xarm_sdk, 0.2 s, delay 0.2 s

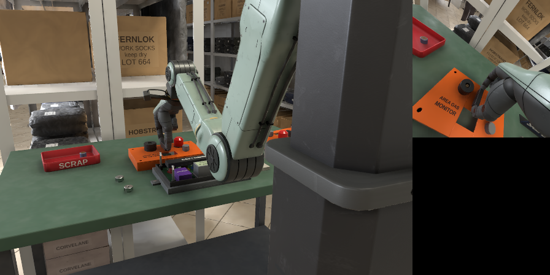R 682 59 52, 0 0 -100, 100 6 0, 29, tips 20 23 148, 20 89 150, 8 52 78, -13 50 70. Base. Camera -326 281 367, 90 -33 -28, -34 -94 0
arm.set_servo_cartesian([681.5, 59.0, 52.4, -179.8, 0.0, 93.4])
arm.set_gripper_position(216)
arm.move_thumb(19.5, 22.5, 148.4)
arm.move_index(19.6, 89.4, 149.8)
arm.move_middle(7.9, 52.4, 78.1)
arm.move_ring(-13.3, 49.6, 70.0)
base.move(0.0, 0.0, 0.0)

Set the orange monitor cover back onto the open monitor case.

arm.set_servo_cartesian([676.6, 57.9, 102.1, -179.9, 0.0, 93.4])
arm.set_gripper_position(106)
arm.move_thumb(21.3, 45.0, 143.5)
arm.move_index(22.5, 66.8, 145.0)
arm.move_middle(7.8, 53.8, 76.2)
arm.move_ring(-13.3, 50.9, 67.3)
